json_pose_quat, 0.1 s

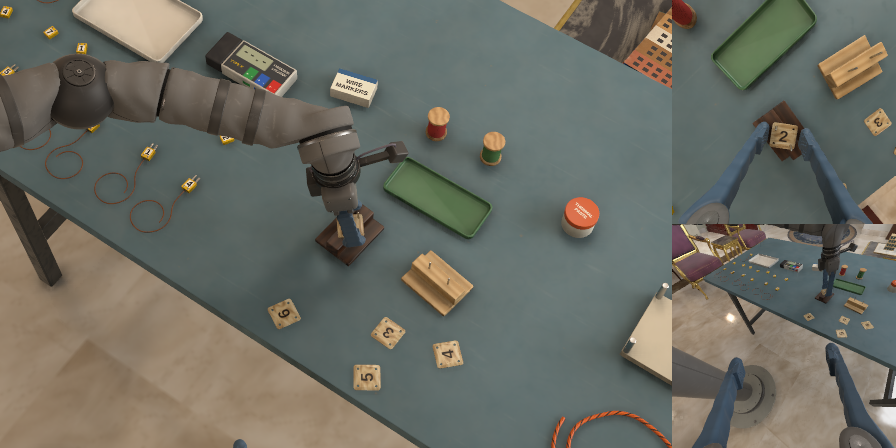R 365 -210 267, 25 70 -67, 96 -29 6, 124. L 733 125 47, 16 -6 -99, -31 -95 0, 47. Camera 366 -640 1575, 20 44 -88, 92 -39 1
{"right": {"position": [0.365, -0.210, 0.267], "rotation": [0.222, -0.726, -0.553, -0.342], "gripper": 0.124}, "left": {"position": [0.733, 0.125, 0.047], "rotation": [0.016, 0.984, -0.158, 0.082], "gripper": 0.047}}

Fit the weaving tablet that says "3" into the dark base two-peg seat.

{"left": {"position": [0.732, 0.124, 0.066], "rotation": [0.019, 0.982, -0.166, 0.091]}}
